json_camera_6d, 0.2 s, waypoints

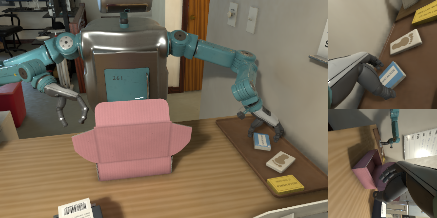R -303 42 851, 19 98 -11, 98 -19 2, 39, tips 15 20 124, 21 74 125, 4 74 125. L 387 107 993, 2 79 62, -97 -13 20, 80, tips 15 1 124, 21 -94 126, 4 -94 125. Base. Camera 593, 1 -88 -47
{"right": {"position": [-0.303, 0.042, 0.851], "rotation": [0.002, 0.108, 0.994, 0.981, -0.192, 0.019], "gripper": 0.039, "thumb": [0.015, 0.020, 0.124], "index": [0.021, 0.074, 0.125], "middle": [0.004, 0.074, 0.125]}, "left": {"position": [0.387, 0.107, 0.993], "rotation": [-0.237, 0.605, -0.760, -0.971, -0.128, 0.201], "gripper": 0.080, "thumb": [0.015, 0.001, 0.124], "index": [0.021, -0.094, 0.126], "middle": [0.004, -0.094, 0.125]}, "base": [0.000, 0.000, 0.000]}

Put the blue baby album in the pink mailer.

{"right": {"position": [-0.303, 0.041, 0.851], "rotation": [0.002, 0.108, 0.994, 0.981, -0.192, 0.019], "gripper": 0.040, "thumb": [0.015, 0.020, 0.124], "index": [0.021, 0.074, 0.125], "middle": [0.004, 0.074, 0.125]}, "left": {"position": [0.387, 0.120, 0.999], "rotation": [-0.237, 0.603, -0.762, -0.971, -0.127, 0.201], "gripper": 0.080, "thumb": [0.015, 0.001, 0.124], "index": [0.022, -0.095, 0.126], "middle": [0.004, -0.095, 0.125]}, "base": [0.000, 0.000, 0.000]}
